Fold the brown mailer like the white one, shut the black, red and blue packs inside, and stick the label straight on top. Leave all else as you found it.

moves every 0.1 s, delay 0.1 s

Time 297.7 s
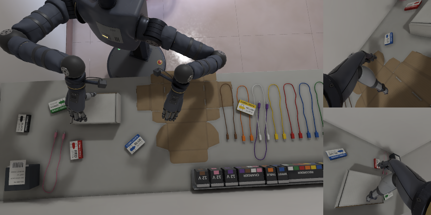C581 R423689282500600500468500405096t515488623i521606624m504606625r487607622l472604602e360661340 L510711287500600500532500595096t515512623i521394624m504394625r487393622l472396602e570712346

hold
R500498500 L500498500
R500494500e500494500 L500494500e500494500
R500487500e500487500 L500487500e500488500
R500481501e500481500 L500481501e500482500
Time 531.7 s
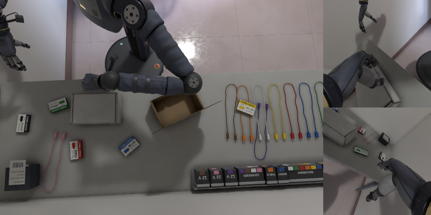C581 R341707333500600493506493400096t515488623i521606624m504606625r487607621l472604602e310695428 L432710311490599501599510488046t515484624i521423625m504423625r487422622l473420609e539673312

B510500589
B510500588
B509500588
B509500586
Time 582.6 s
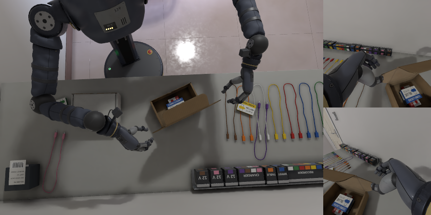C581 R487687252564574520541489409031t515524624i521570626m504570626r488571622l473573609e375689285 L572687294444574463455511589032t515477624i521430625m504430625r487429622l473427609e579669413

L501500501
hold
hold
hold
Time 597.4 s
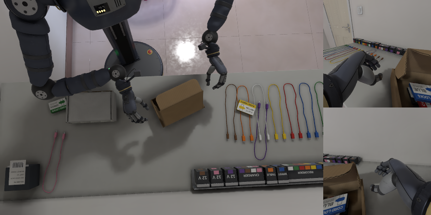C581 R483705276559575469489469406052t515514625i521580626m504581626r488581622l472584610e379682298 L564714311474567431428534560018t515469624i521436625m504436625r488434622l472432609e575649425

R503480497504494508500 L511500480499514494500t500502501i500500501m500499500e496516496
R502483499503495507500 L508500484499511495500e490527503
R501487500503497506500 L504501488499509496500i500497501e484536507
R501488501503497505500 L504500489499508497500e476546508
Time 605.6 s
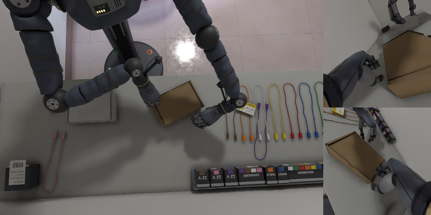C581 R485711298496600507561508421028t515525624i521567625m504569625r488568622l472570609e397664283 L548728275460591486575541551026t515474624i521432626m504433625r488433622l472430609e548667351

R446497484499490499500t500503500i500499500m500499500e431483499 L515492508
R446496484498490499500t500508498i500496499m500496499e432479505 L515491507
R445496484498491499500t499495502i500504501m500500501e431477512 L515491507
R445498484498492498500e431475520 L514491507
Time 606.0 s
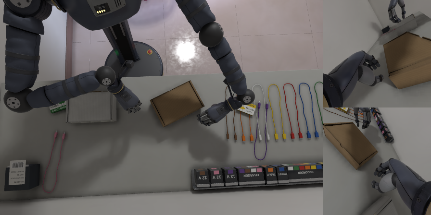C581 R459709290498600503573504432020t515530624i521564625m504567625r488568622l472570609e367656285 L555724279460591487575541551026t515474624i521432626m504433625r488433622l472430609e551665353

R446498483497494498500 L514492507
R446498483497495498500 L515491507
R446499482496497498500t500499500 L514492508
R446499481495499498500 L514492509501500499500
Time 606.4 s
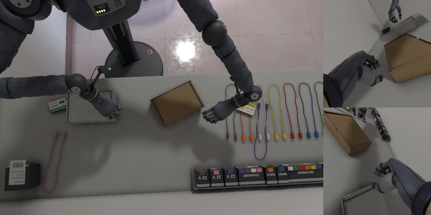C581 R437708282501600497577498436026t515527625i521567625m504568626r488568622l472570609e341645298 L561721282460591486575541551026t515474624i521432626m504433625r488433622l472430609e553661352

R446500481495501497500 L511491509501499497500
R447501481495502497500 L508491511502498496500t500497500i500503500m500503500r500502500l500502500
R447501482494504497500 L504492512502498495500t500493499i500504499m500501500
R447501481493506497500 L500493509502498495500t500498500i500502500m500502500
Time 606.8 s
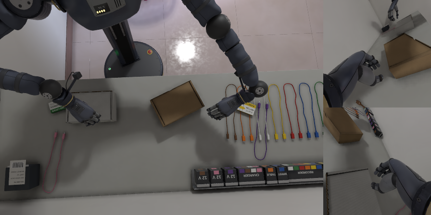C581 R414708274505599489574489434026t515526625i521567625m504568626r488568622l472570609e325632316 L565717287466593488577535554020t515470624i521436625m504434625r488434622l472432609e559667365

R447503480493508496500 L497495508502498495500
R447504478492509496500 L495495507502498495500
R447504479492510496500e488488529 L495496507502498495500
R448503480492511496500 L494497507502498495500
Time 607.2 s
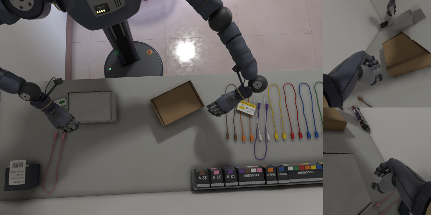C581 R394710266508597478565478428026t515526625i521567625m504568626r488568622l472570609e318623329 L563715289473596490577528557021t515471624i521435626m504435625r488434622l472432609e562670374

R448503480491511495500 L494497507502498495500
R447504480491511495500 L493497506502498495500
R448504480492511496500 L493497506502497495500
R450504480492511496500 L492498506503498495500
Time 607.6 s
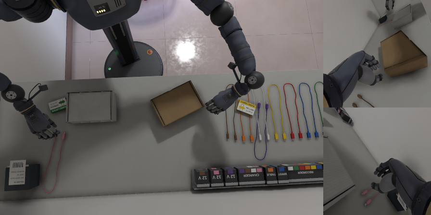C581 R372711256510593465551465422026t515526625i521567625m504568626r488568622l472570609e314629344 L560714292481598492577520560021t515471624i521435626m504435625r488435622l472432609e564671381

R450504480492511496500 L493497506503498495500
R450504479491511495500 L493497506502498495500e502503510
R449504479491512495500 L493498506502498494500
R449503479491512495500 L493498506502498494500
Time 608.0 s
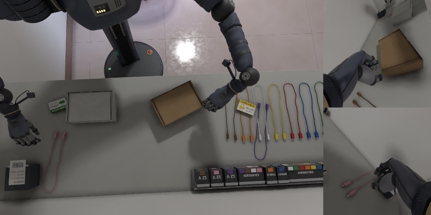C581 R350713247510587452535452419026t515526625i521567625m504568626r488568622l472570609e316650358 L558713295489599496577511563021t515471624i521435626m504435625r488435622l472432609e565672386

R449503479491511496500 L493498506502498495500
R450504478491511496500t500502500m500499500r500498500l501498500 L493498506502498495500
R456508473491512496500i500499500m500498500e527549491 L492497506502498495500
R466511469491512495500t500501500e530548480 L493498505502498495500
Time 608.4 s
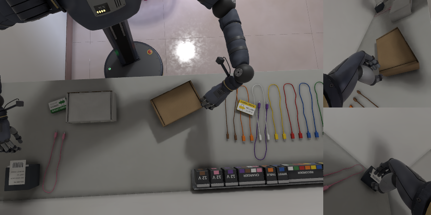C581 R328716235506579439515439423024t515528625i521567625m504566626r488567622l473569609e326671360 L554712298498600499575502566021t515471624i521435626m504435625r488435622l472432609e567671389

R482509478494508497500e522531483 L496499503502498497500
R494503491498504499500e509511493 L498500501501499499500
Re501501499
R500499501
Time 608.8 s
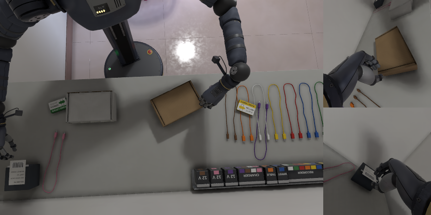C581 R325718231504577436510436424023t515528625i521566625m504566626r488566622l473568609e331679355 L554712298500600500574500567021t515471624i521435626m504435625r488435622l472432609e567670390

hold
hold
hold
hold
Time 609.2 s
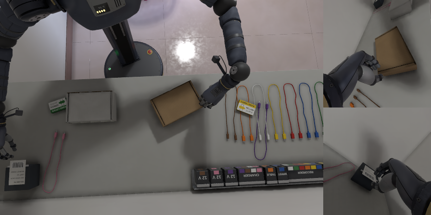C581 R325718231504577436510436424023t515528625i521566625m504566626r488566622l473568609e332679355 L554712298500600500574500567021t515471624i521435626m504435625r488435622l472432609e567670390

R501499500
hold
hold
hold
R500508497498500500500t500501500i500499500m500499500r500499500l500499500
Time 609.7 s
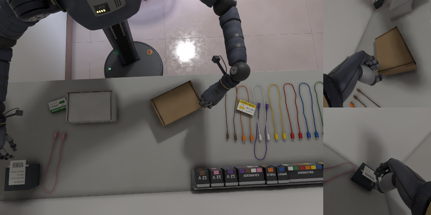C581 R325717231504577436510436424023t515528625i521566625m504566626r488566622l473568609e331679355 L554712298500600500574500567021t515471624i521435626m504435625r488435622l472432609e567670390

R500515493496500500500
R501518490495500500500
R502516488495500500500
R502511487495500500500
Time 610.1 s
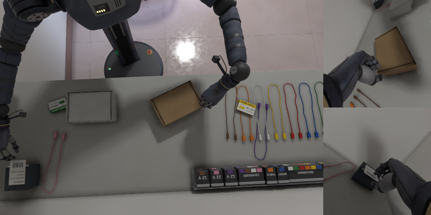C581 R325723228504573432510432428022t515528625i521565625m504565626r488565622l473567609e342689350 L554712298500600500574500567021t515471624i521435626m504435625r488435622l472432609e567670390

R502505485495500500500
R501501485495500500500e510505481
R501500486496500500500e499497485
R500499491e495495492
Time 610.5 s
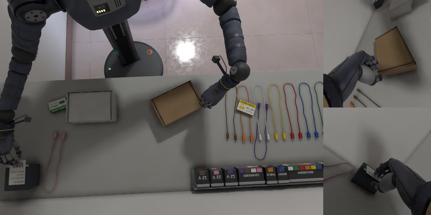C581 R326725220505567426510426433022t515529625i521565625m504565626r488565622l473567609e346691342 L554712298500600500574500567021t515471624i521435626m504435625r488435622l472432609e567670390

Re497497498
hold
Rt500505500i500496500m500495500r500496500l500496500
Rt500506500i500495500m500494500r500495500l500495500
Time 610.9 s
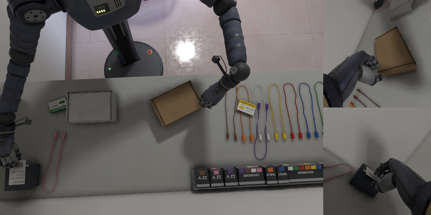C581 R326725220505567426510426433021t515529625i521565625m504565626r488565622l473567609e345691342 L554712298500600500574500567021t515471624i521435626m504435625r488435622l472432609e567670390

Rt500506500i500495500m500494500r500495500l500495500
Rt500506500i500495500m500494500r500495500l500495500
Rt500506500i500495500m500494500r500495500l500495500
Rt500506500i500495500m500494500r500495500l500495500
